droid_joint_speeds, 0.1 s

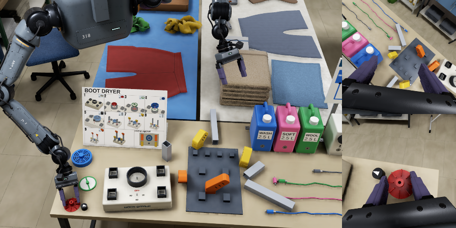R joints 17 47 -68 81 10 -35 -102, 476 -344 881, 63 -10 -77, -17 -99 -1, 50. L joints 30 96 -33 126 -54 -20 -57, 471 451 1295, 61 5 -79, 9 -100 0, 94. Torso joints 677. Base. Camera 1569 -390 2383, -65 32 -69, 44 90 0

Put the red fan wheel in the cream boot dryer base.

[0.01, -0.02, -0.02, 0.00, 0.04, -0.04, -0.04, 0.89, 0.00, 0.00, 0.00, 0.00, 0.00, 0.00, 0.00, 0.00, 0.000, 0.000, 0.000, 0.00]
